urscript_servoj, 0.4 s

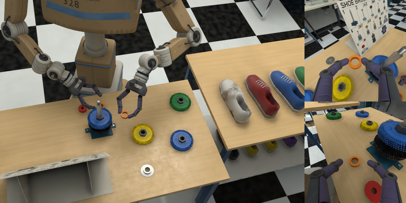R joints 16 17 -60 83 -29 -15 105, 276 57 44, 16 79 -59, 98 -19 0, 62, tips 0 -40 146, 0 39 147. L joints -3 38 -23 125 -19 -48 136, 422 219 195, 75 -28 -59, -36 -93 -1, 29, tips 0 23 146, 0 -23 147. Torso joints 618. Base. Camera 1205 317 1381, -59 1 -81, -11 99 9
servoj([0.2713, 0.2895, -1.0473, 1.4464, -0.5073, -0.2626, 1.8338]) # right
rq_move(130) # right
set_thumb([0.000, -0.040, 0.146]) # right
set_index([0.000, 0.039, 0.147]) # right
servoj([-0.0474, 0.6689, -0.4015, 2.1758, -0.3242, -0.8446, 2.3738]) # left
rq_move(196) # left
set_thumb([0.000, 0.023, 0.146]) # left
set_index([0.000, -0.023, 0.147]) # left
set_torso([0.618])
set_base([0.000, 0.000, 0.0000])

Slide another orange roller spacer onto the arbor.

rq_move(129) # right
servoj([0.1819, 0.6460, -0.5234, 2.3382, -0.7220, -0.9861, 2.7394]) # left
rq_move(225) # left
set_thumb([0.000, 0.012, 0.143]) # left
set_index([0.000, -0.006, 0.141]) # left
